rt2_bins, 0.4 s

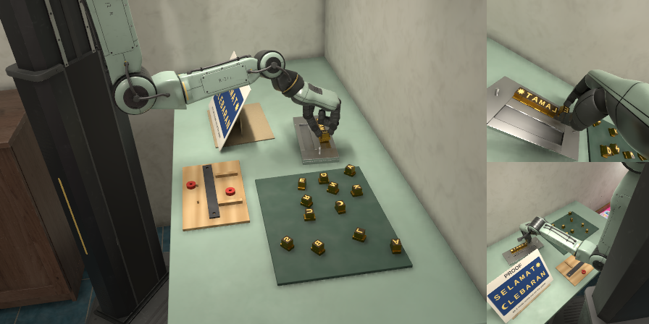R 431 346 60, 9 6 -99, 89 44 10, 5, tips 20 39 148, 22 72 150, 9 54 76, -14 52 68. Base. Camera 847 -740 757, -45 70 -56, 87 49 -8

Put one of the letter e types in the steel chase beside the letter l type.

0 128 129 121 128 128 128 255 129 129 128 128 128 128 128 128 128 128 128 128 128 128 128
